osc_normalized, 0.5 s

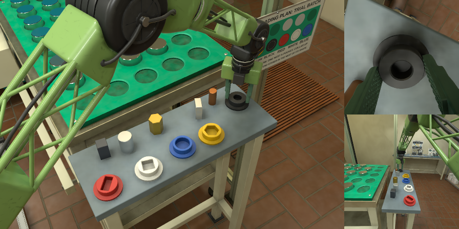R 1010 -207 22, 0 0 -100, 21 -98 0, 55. Base. Camera 265 -464 755, 57 39 -72, 54 -84 -4

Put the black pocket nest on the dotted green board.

[-0.006, 0.014, 0.160, 0.000, 0.000, 0.000, 0.14, 0.000, 0.000, 0.000]
